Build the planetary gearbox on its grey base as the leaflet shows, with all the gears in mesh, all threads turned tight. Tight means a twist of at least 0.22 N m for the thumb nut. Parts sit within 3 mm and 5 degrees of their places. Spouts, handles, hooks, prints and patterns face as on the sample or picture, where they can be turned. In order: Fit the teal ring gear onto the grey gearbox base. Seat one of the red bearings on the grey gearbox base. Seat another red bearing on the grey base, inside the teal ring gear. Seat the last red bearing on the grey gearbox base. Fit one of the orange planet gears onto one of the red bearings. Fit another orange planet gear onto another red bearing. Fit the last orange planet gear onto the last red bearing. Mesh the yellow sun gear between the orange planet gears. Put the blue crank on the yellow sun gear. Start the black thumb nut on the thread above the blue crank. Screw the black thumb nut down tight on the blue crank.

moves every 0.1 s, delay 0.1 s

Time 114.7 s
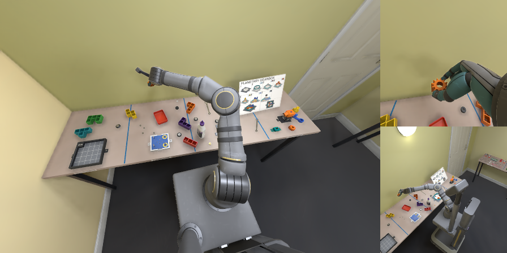C556 R443614406440577523536500593018t513517605i512559605m506538552e529576326

B474442514
B473439514
B472436515
B471433516
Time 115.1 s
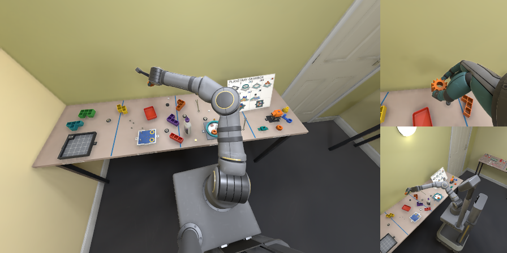C556 R443614406440576523536500593018t513517605i512559605m506538552e532576325

B470432516
B469431516
B469431516
B470430516
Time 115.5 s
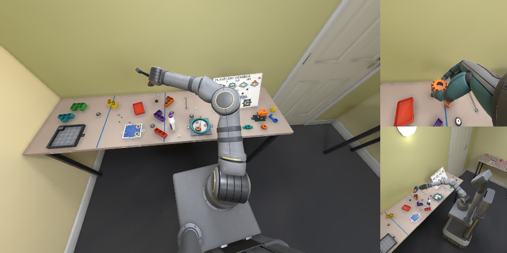C556 R443614406440576523536500593018t513517605i512559605m506538552e529576326

B470431516
B470432516
B470433516
B471435515
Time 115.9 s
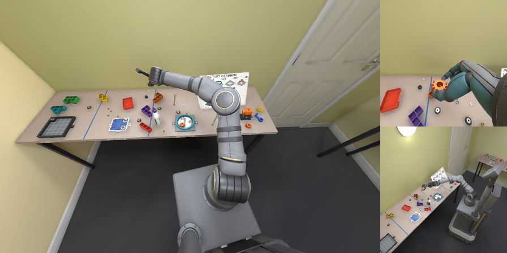C556 R443614406440576523536500593018t513517605i512559605m506538552e532576325

B472437515
B473440514
B475443514
B476446513
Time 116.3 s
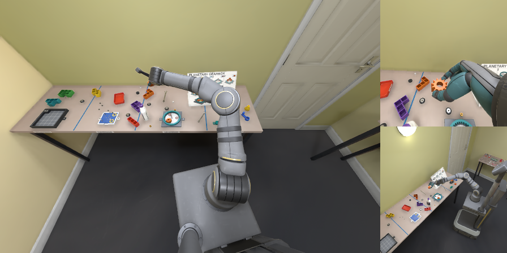C556 R443614406440576523536500593018t513517605i512559605m506538552e528576326

B478450512
B480455510
B482460509
B484464508
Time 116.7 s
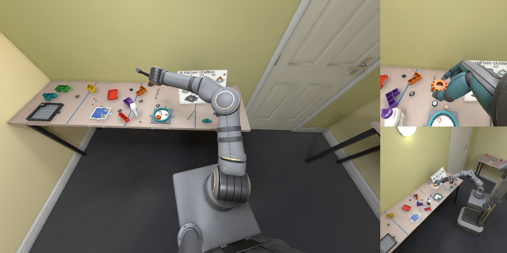C556 R443613406440576523536500593018t513517605i512559605m506538552e530576325

B486469507
B488474506
B491480505
B494486504
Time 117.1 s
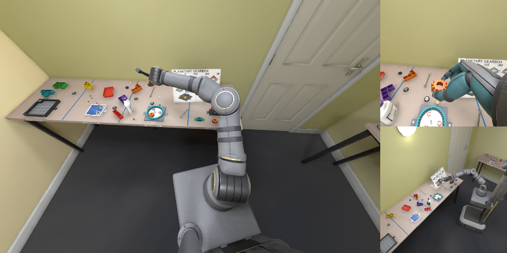C556 R443614406440576523536500593018t513517605i512559605m506538552e529576326

B496492502
hold
hold
hold
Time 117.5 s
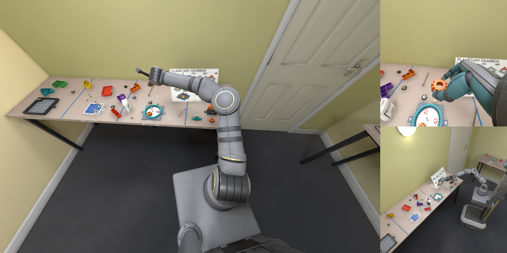C556 R443613406440576523536500593018t513517605i512559605m506538552e528576326

hold
hold
R501506499
R501516498
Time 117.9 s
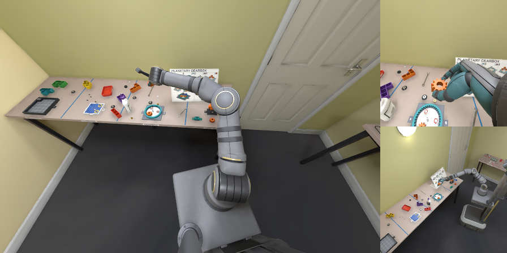C556 R443614406440576523536500593018t513517605i512559605m506538552e528576326

R501531497500499499500
R501544497
R500556496499499498500
R500563495499499498500
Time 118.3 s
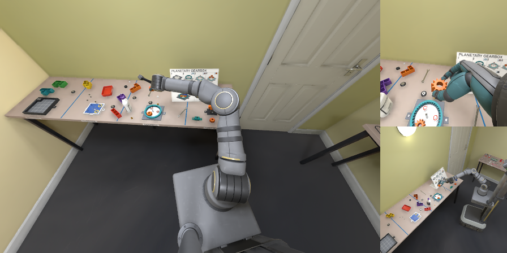C556 R443624405440577523535500594018t513517605i512559605m506538552e529577327

R500567494499499498500e496524511
R501568494499499498500e496528512
R501566495499499498500
R501561496499499498500
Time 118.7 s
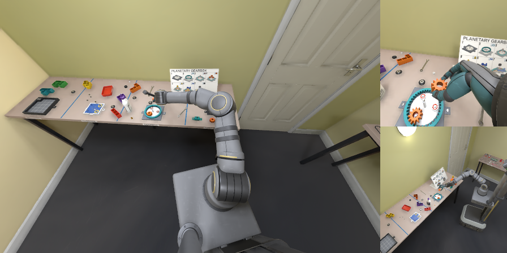C556 R443648403442579521534500594018t513517605i512559605m506538552e527587331

R501548497
R500535498500499499500
R500520499
R501509500
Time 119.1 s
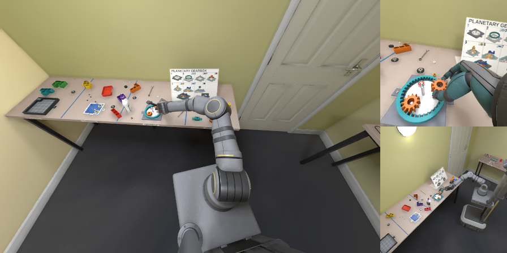C556 R443662402443580520533500594018t513517605i512559605m506538552e525593333

hold
hold
Rt500511498
hold
hold
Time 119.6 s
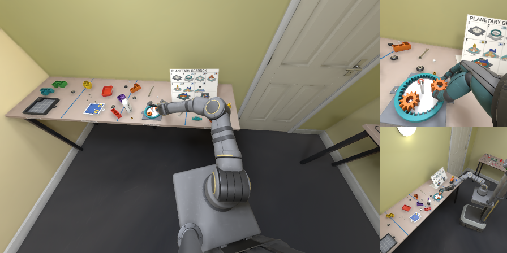C556 R443663402443580520533500594018t512517604i512559605m506538552e525594333

hold
R501499500
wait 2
R499500500500502500500
R497502500500505500500
R495505500500508501500
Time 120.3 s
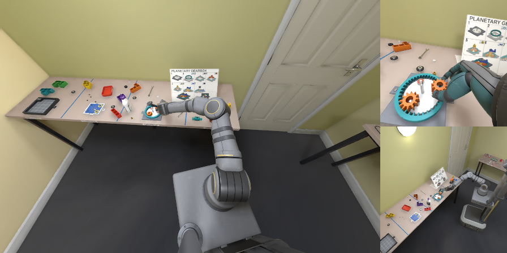C556 R443663402443580521534500594018t512517604i512559605m506538552e524594333

R494507500500511501500
R495507501500511501500
R496507500500509501500
R498507500
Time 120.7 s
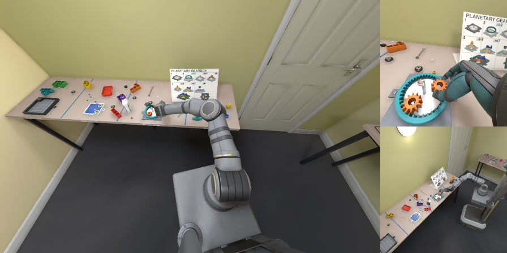C556 R441665403445579527544500590018t512517604i512559605m506538552e520596333

R500508500
R501508500
R501508500
R501509500
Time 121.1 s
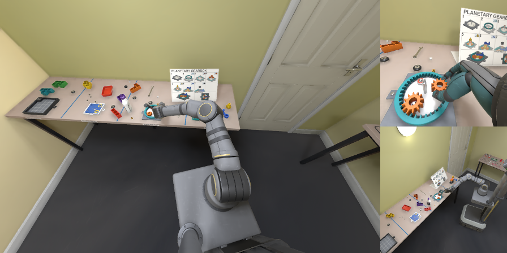C556 R441668403446579528547501588018t512517604i512559605m506538552e518598333

R500509500
hold
R501504500499500500500
R501502500
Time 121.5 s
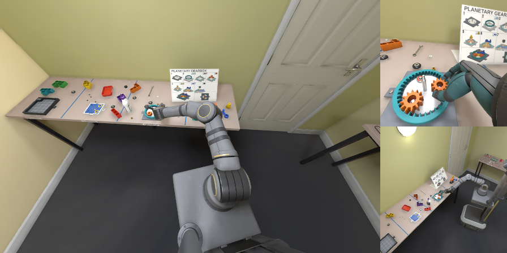C556 R440670403446579529547500588018t513517604i512559605m506538552e518599333

hold
hold
R501500500t500509498i501492498
R501498500t500503500i500497500
R501495500t500499500i500501500e504499500
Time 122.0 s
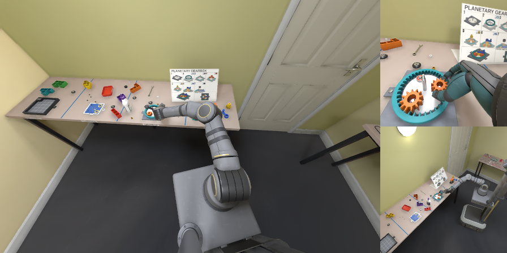C556 R441670403446579528547501588019t513517604i512559605m506538552e518599333

R500492500501500500500t500499500i500501500e503498500
R500489500t500498500i500501500e503497500
R500488500i500501500
R500491500
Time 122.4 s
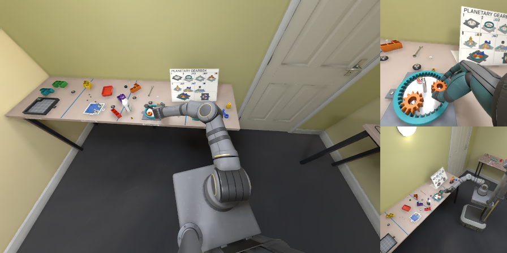C556 R441667403446579529547500588022t512515605i512561606m506538552e519599333

Rt500501500i500502500m500499504
Rt500501500m500498506
Rm500499507
Rm500500505
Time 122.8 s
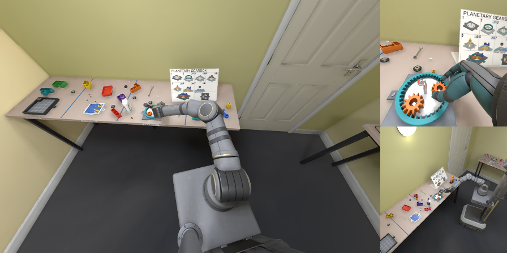C556 R440666403446579529547500588021t513515605i512563606m506536558e519598333

Rm500501504
Rt500506500i500493500
Rt500512500i501488500
Rt500506499i501494499
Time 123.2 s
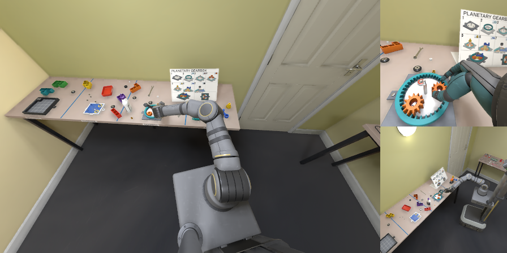C556 R440666403446579529547500588014t513520605i512558606m506537562e519598333

Rt502519495i503482494m500500499
Rt500502500i500497500m500500501
Rt499500501
Rt499500500i500501500m500500501
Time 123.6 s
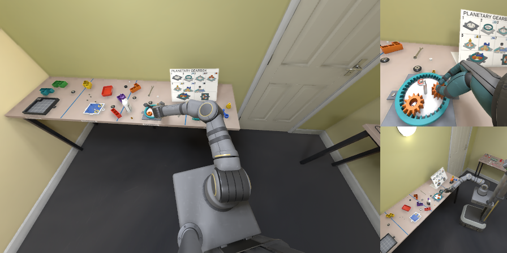C556 R440666403446579529547500588002t513529604i513550605m506537562e519598333

Rt502519493i503482492m500500498
Rt500499501i500501501m499500500
hold
Rm500500501
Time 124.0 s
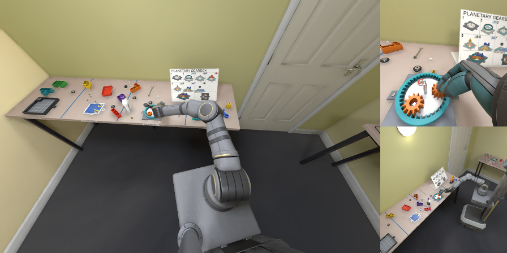C556 R440666403446579529547500588000t513531604i514548605m505537562e519598333

hold
Rt500499500
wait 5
R500502500
R500506500
R500508499
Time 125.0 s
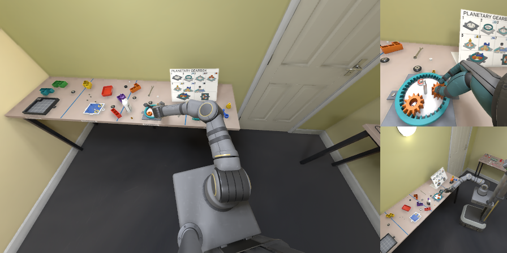C556 R440666403446579529547500588003t513528605i514550606m505537562e519598333

R500509499
R500511499i499501500
R500513500
R500511500
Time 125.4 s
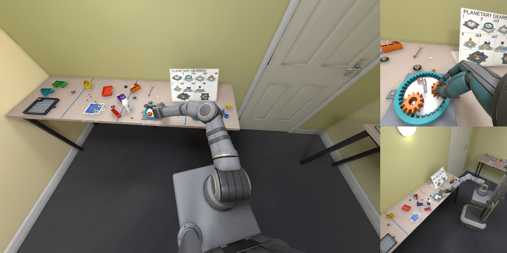C556 R440668403446579529547500588003t513527605i514550605m505537562e518599333

Ri499502500
R500511499i498502500
Ri498503500
hold
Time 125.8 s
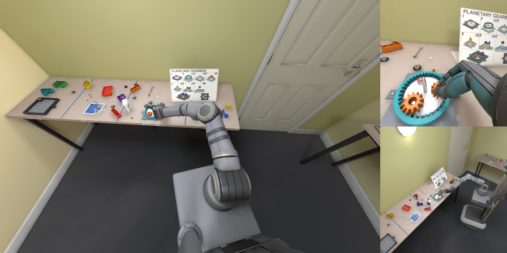C556 R440668404445578530547499588003t514527605i514550605m505537562e518599334

hold
R500502499t498494500i497510501
R501494499t498486499i497517500
R504487498499501499500t498478499i497525500
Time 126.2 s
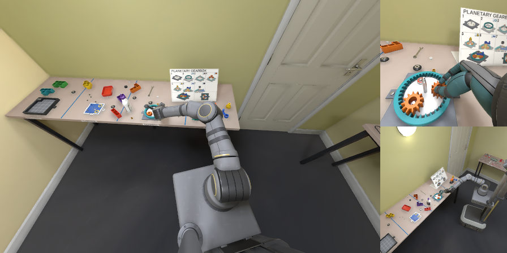C556 R440668403445578529547500588006t513526605i513552604m505537562e518598333

R510481497499503499500t499480499i499523499
R523474492499507498500t500491500i501507500
R537472488498510497500t501499500i502498500
R550472484498513497500i501495501e532467493
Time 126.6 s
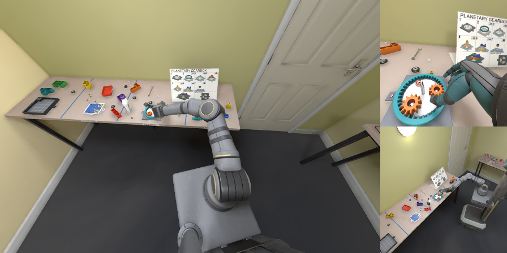C556 R445662401448580531551500586037t512506604i512574605m505537562e523591332

R559475482497514496500e537467490
R565479481497515496500e538468487
R567483481497516496500i500499500e537469484
R569487481496516496500
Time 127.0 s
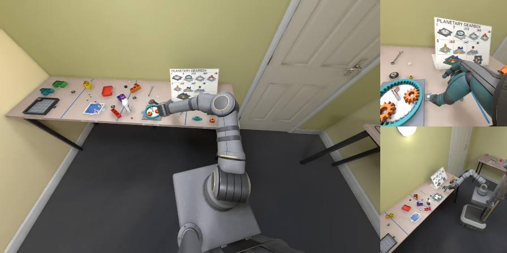C556 R463654396456582536563500577033t513508604i512571605m505537562e535581328

R569490482496516496500
R570492483496516496500
R570495483496516497500e532477476
R571497483496516497500e531481476
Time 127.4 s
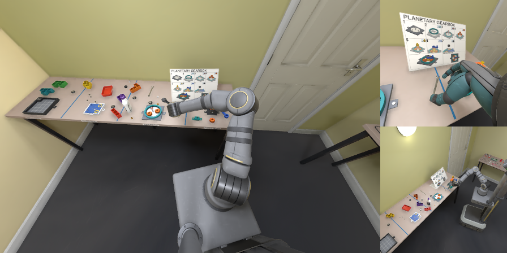C556 R485651390466585540576500565033t513508604i513570605m505537562e545572321

R570499483496516497500
R570502484496516497500
R569504485496515497500
R570508486495515498500e522490477
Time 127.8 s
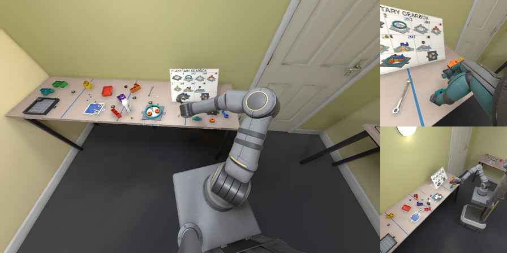C556 R508651384476588542586500551033t513508604i513570605m505537562e554567313

R569512487495515498500e522495481
R564518489495515498500e520502488
R556523492496514498500
R540525497497512498500
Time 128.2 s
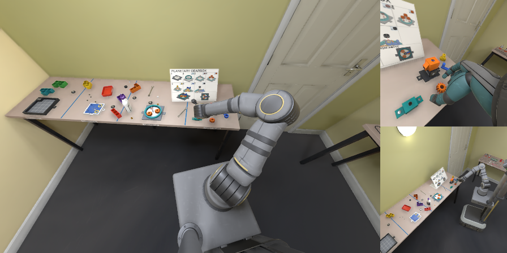C556 R530655380484590540593501536033t513508604i513570605m505537562e560566308

R524523501498508499500
R511516502
hold
hold
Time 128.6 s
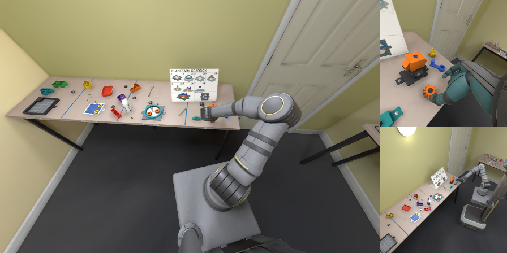C556 R539662380488591539596500527033t513508604i513570605m505537562e562569310

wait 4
R500500501
hold
hold
hold
R499506503
R498512506
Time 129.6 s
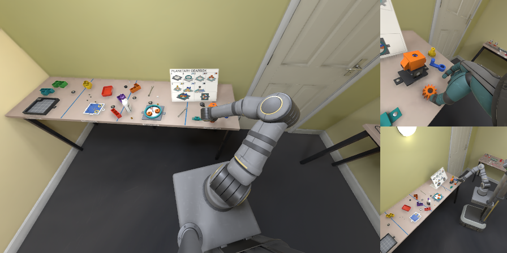C556 R539662380489591539596500527033t513508604i513570605m505537562e562570311

R497521509
R496527510499501500500
R497527508e499524518
R498523506
